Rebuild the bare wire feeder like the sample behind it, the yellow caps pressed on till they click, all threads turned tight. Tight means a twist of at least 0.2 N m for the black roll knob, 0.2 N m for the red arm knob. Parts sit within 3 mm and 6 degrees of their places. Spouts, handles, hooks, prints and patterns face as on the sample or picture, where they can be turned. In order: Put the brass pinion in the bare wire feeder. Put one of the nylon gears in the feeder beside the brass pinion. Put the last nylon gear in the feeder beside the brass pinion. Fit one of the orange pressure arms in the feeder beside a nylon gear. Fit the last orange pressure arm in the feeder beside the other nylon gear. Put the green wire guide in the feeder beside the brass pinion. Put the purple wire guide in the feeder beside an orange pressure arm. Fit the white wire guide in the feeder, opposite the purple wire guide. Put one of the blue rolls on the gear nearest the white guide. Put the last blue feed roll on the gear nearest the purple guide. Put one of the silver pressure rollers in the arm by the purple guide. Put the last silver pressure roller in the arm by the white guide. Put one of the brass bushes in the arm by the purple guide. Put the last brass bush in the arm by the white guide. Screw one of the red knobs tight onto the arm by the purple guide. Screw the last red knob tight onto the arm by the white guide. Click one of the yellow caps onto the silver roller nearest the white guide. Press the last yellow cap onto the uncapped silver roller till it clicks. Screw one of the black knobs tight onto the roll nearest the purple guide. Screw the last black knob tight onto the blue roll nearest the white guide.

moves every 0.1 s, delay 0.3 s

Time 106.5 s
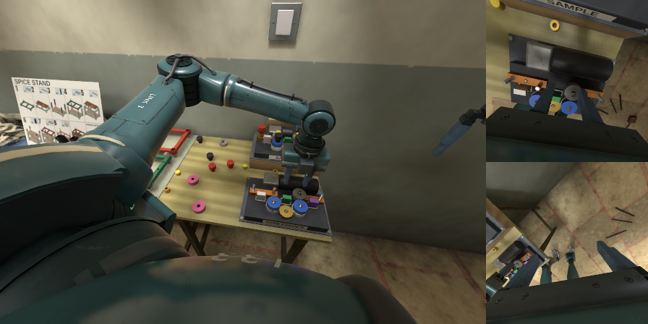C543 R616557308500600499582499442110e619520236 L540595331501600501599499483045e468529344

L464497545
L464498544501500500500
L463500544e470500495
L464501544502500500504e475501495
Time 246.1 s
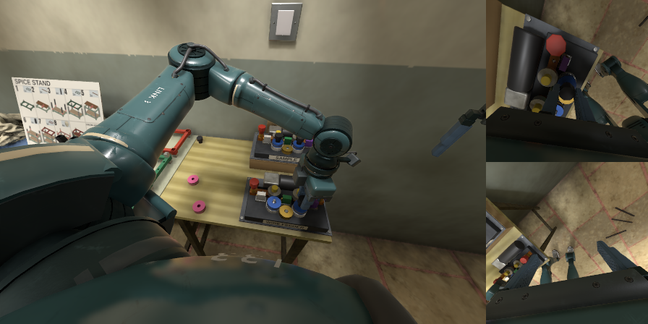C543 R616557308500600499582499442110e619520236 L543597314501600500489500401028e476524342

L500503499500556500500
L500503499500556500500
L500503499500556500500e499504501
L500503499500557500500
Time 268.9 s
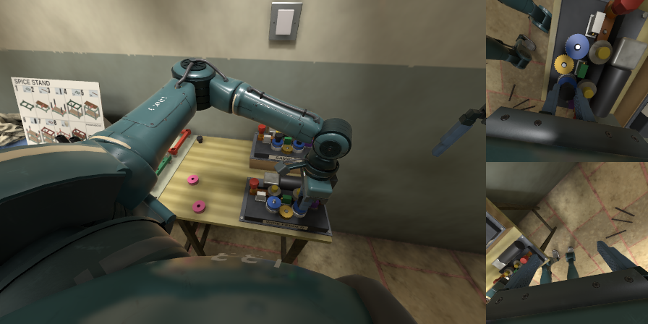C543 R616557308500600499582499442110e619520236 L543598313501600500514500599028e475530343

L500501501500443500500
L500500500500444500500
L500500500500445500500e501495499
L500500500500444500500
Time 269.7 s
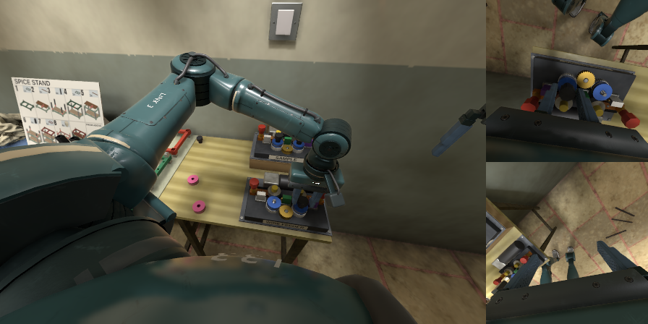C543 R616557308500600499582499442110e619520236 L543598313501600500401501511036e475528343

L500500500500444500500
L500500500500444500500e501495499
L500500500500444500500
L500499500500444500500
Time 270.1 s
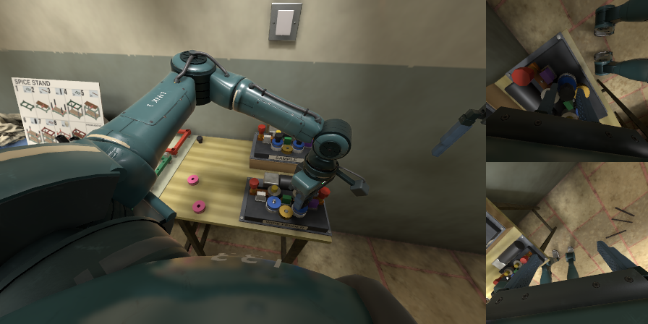C543 R616557308500600499582499442110e619520236 L543599313501600500424501436036e476527343

L500500500500444500500e500494499
L500500500500445500500
L500500500500445501500
L500500500500444501500
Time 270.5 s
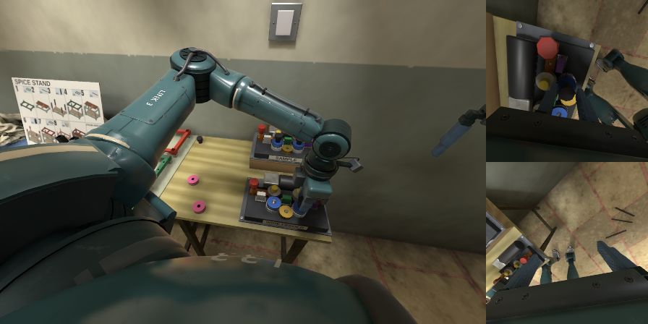C543 R616557308500600499582499442110e619520236 L543599313501600500494500400036e476526342

L500500500500444500500e502494498
L500500500500443500500
L500500500500443500500
L500500500501444500500e500494499
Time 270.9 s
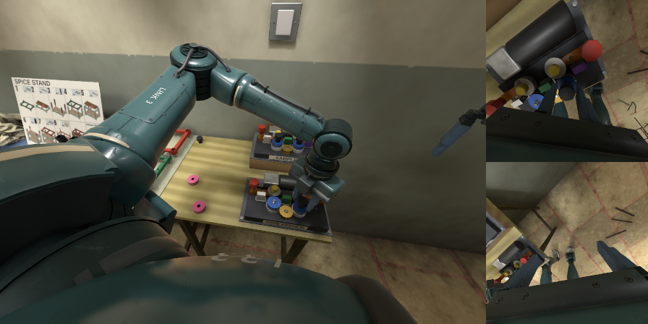C543 R616557308500600499582499442110e619520236 L543599313500600500568500426036e477524342

L500500500501445500500
L500499500500444500500
L500500500500443500500e501493498
L500500500500451500486
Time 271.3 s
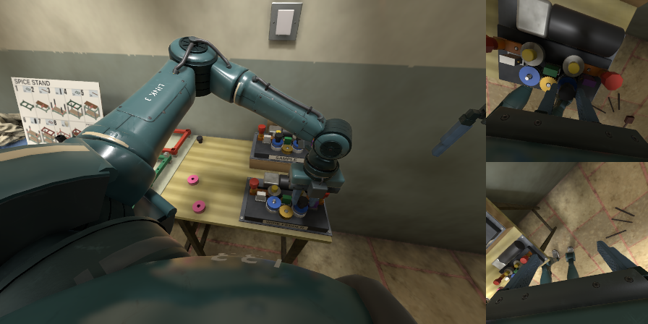C543 R616557308500600499582499442110e619520236 L543599313500600501600500498036e477522341

L500500500500488500500
L500500500500529500500
L500500500500550500500e500504501
L500500501500555500500
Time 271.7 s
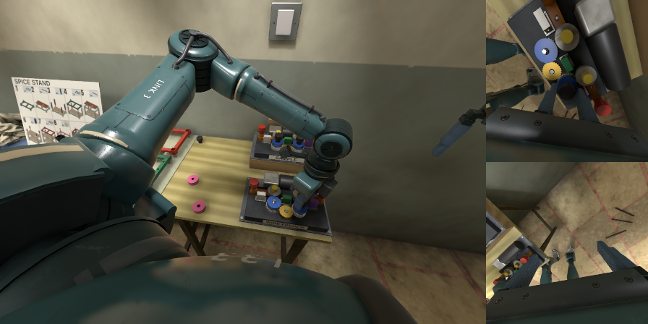C543 R616557308500600499582499442110e619520236 L543598313500600500576500565031e478519340

L500500501500555500500
L500500501500555500500e498505502
L500500501500555500500
L501500501500554500500
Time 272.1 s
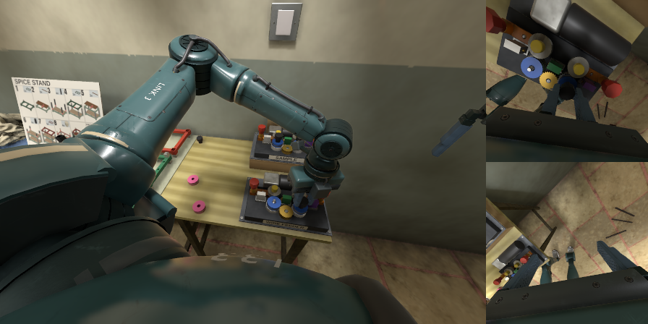C543 R616557308500600499582499442110e619520236 L543598313500600500600500500028e477521341

L501500500499555500500e499504501
L501500500499555500500
L501500500500554500500
L501501500500551500500e499503501
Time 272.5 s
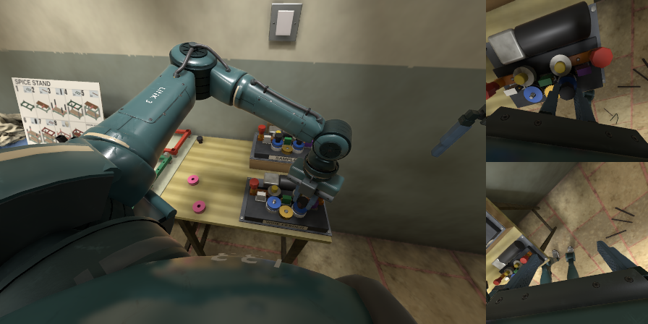C543 R616558308500600499582499442110e619520236 L543599313500600501571500429028e477524342

L500501500500535500500
hold
L500501500500504500500
hold
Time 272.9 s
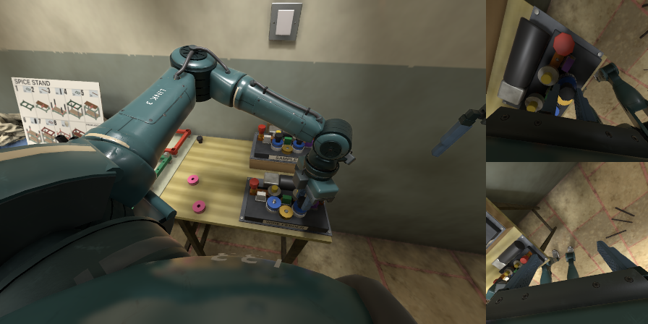C543 R616557308500600499582499442110e619520236 L543598314501600501507501400028e476525342

L500501500500501500510
L500501500500501500508
hold
hold
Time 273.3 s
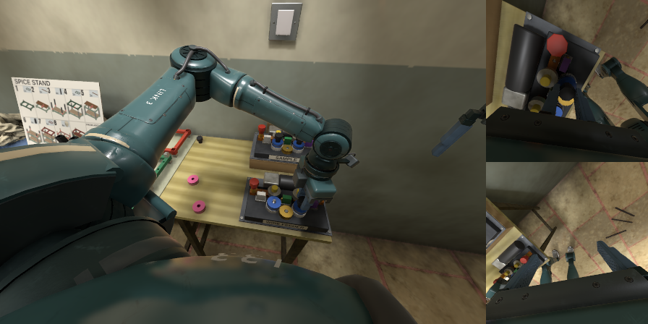C543 R616557308500600499582499442110e619520236 L543598314501600501501501400029e476525342

L500498500
L500490500
L499482502500499500500
L491476510500495500500
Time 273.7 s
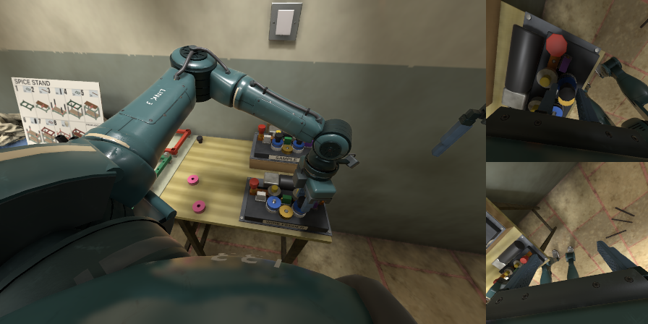C543 R616557308500600499582499442110e619520236 L543599313501600501501501400036e476525342

L481475520500491500500
L472479530500489500500
L466484536500487500500e455492502
L463488538499486500500
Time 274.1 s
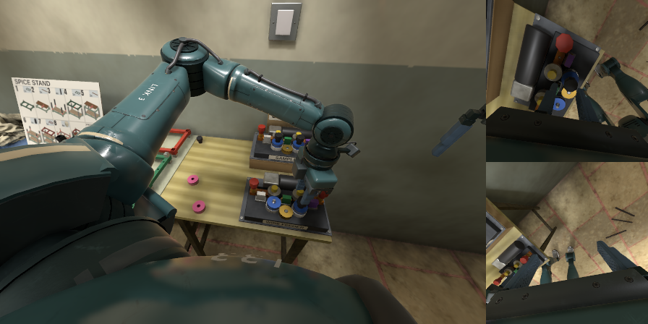C543 R616557308500600499582499442110e619520236 L541591316501600501505501400036e473522342

L462491539499485500500
L462495539500484501500
L462497541501483501503
L462498540500483501500e463505493
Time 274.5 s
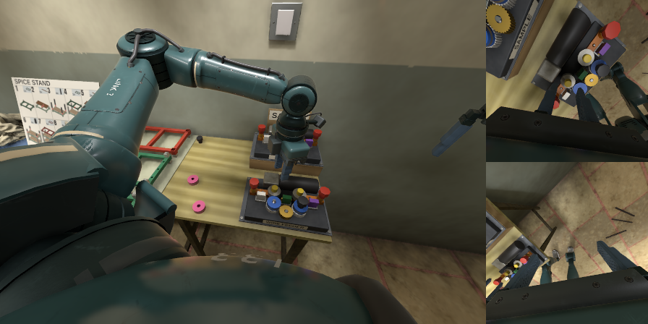C543 R616557308500600499582499442110e619520236 L527584331501600500524500403036e455519343

L462499539500483500500e466503491
L462500539500482500500
L462502540501482500500
L462503540500482501500
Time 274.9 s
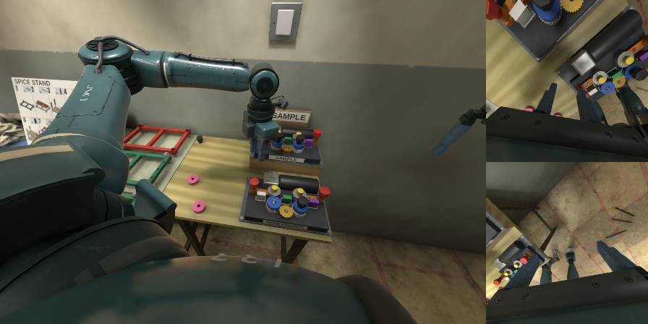C543 R616557308500600499582499442110e619520236 L510583348501600500547500412039e437522341

L461504539500482501500
L461505539501482500500
L462506539501482500500e485505493
L462507540500483501500e492502496
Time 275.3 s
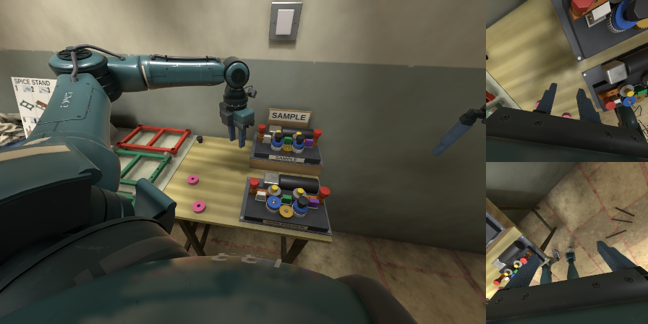C543 R616557308500600499582499442110e619520236 L494583365501600500568500427039e425525337

L463508539500484501500
L463510538501484500500
L462512539501484500500
L462515539501484500500
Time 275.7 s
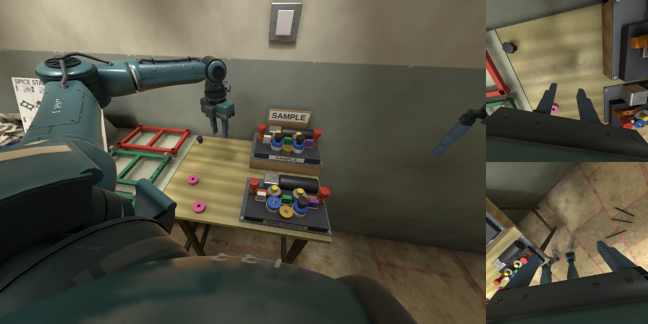C543 R616557308500600499582499442110e619520236 L478586381500600500585500447039e419528335

L464517537500485501500
L466521535501487501500e513504507
L470524531501489500500
L478525523501492500500
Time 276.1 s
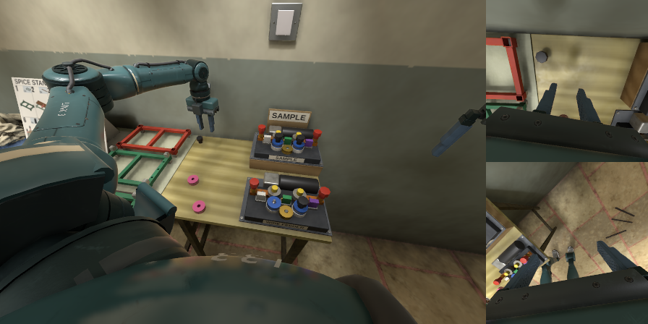C543 R616557308500600499582499442110e619520236 L462592397501600500595499468039e419531335

L486525515501495500500
L494520507
L498515502
L501510501500500500500
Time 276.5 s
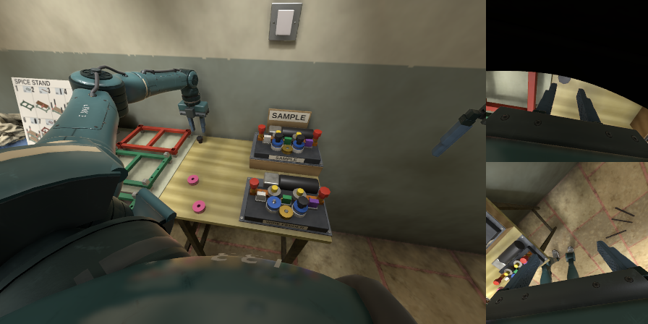C543 R616557308500600499582499442110e619520236 L451602409501600500598499482039e425534338

L501507500
L501503500
hold
hold
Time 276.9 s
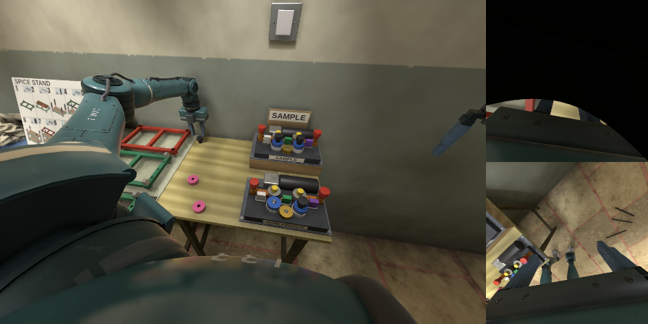C543 R616557308500600499582499442110e619520236 L450608410501600500599499483039e428537339

L500507500
L500514500
L501515500
L501510500
L500505500
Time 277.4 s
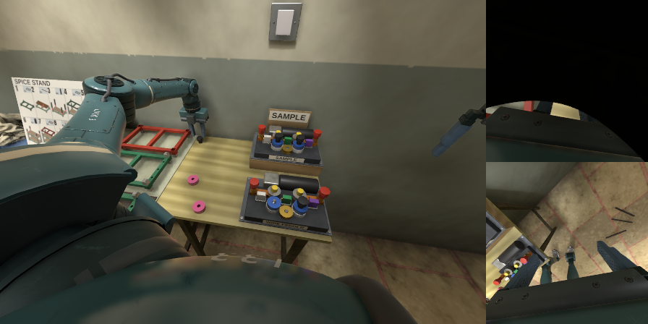C543 R616557308500600499582499442110e619520236 L450609410501600501599499483039e428538340

hold
hold
L500500500500500500483
hold
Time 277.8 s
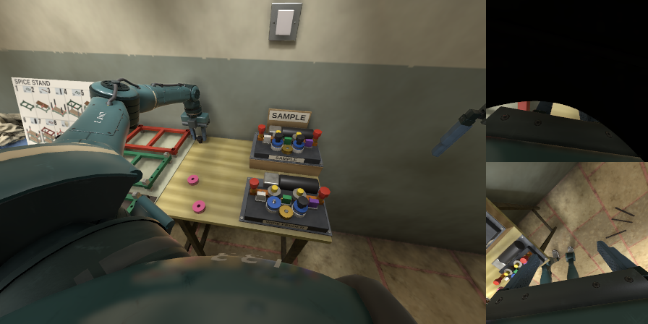C543 R616557308500600499582499442110e619520236 L450614410501600500599499483039e429540340

hold
hold
hold
hold
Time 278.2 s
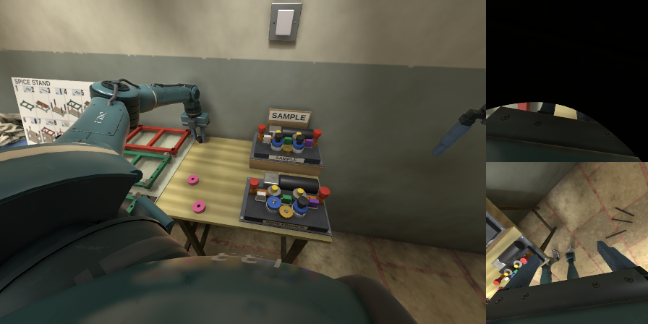C543 R616557308500600499582499442110e619520236 L450614410501600500599499483029e429540340

L500491499500499500500
L502481497500498500500
L507472492500496500500
L513468484500494500500e484482492
L519466475500492500500
